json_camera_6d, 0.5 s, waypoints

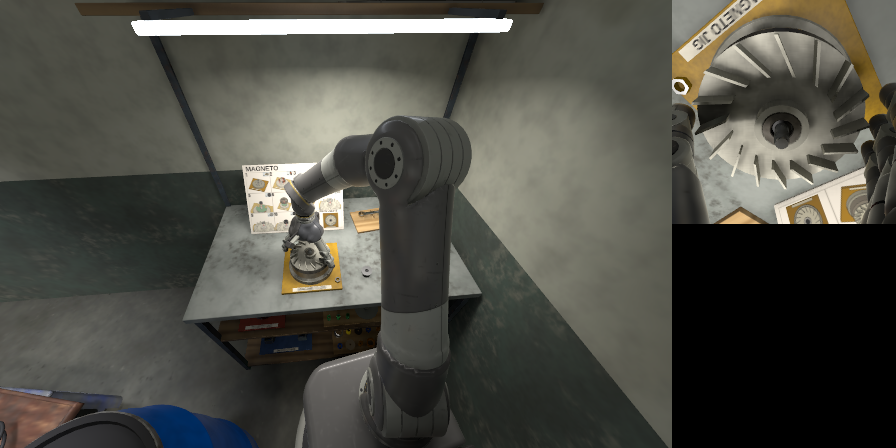R -97 104 826, -1 71 71, -85 -38 36, 152, tips 0 -93 176, 30 91 178, 0 91 178, -30 91 178. Camera 752, 0 -71 -70
{"arm": {"position": [-0.097, 0.104, 0.826], "rotation": [-0.523, 0.600, -0.606, -0.852, -0.376, 0.363], "gripper": 0.152, "thumb": [0.000, -0.093, 0.176], "index": [0.030, 0.091, 0.178], "middle": [0.000, 0.091, 0.178], "ring": [-0.030, 0.091, 0.178]}}

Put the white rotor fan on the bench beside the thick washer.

{"arm": {"position": [-0.097, 0.104, 0.826], "rotation": [-0.523, 0.600, -0.605, -0.852, -0.378, 0.362], "gripper": 0.142, "thumb": [0.000, -0.083, 0.176], "index": [0.030, 0.079, 0.178], "middle": [0.000, 0.081, 0.178], "ring": [-0.030, 0.080, 0.178]}}
